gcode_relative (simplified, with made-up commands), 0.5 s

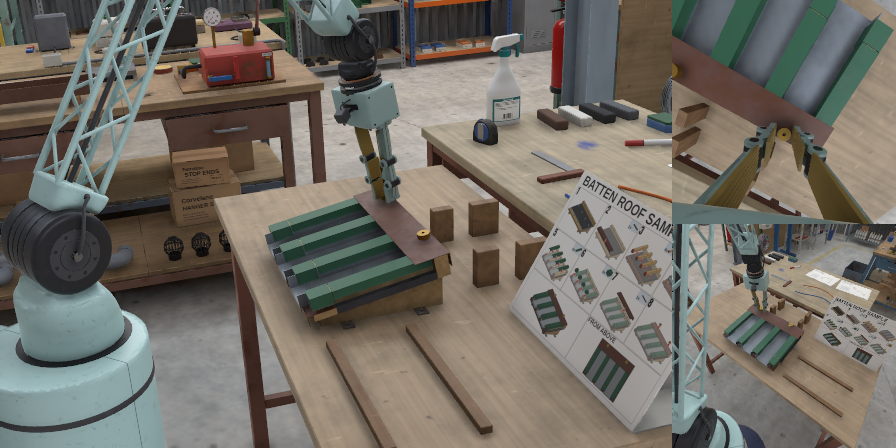R 718 -274 143, 12 -13 -98, 41 91 -7, 31. Base. Camera -902 -1069 816, 80 46 -38, 47 -88 -6

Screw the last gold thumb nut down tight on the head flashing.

G91 G1 X0.0 Y0.0 Z0.0 A0.0 B0.0 C0.3 S14.4
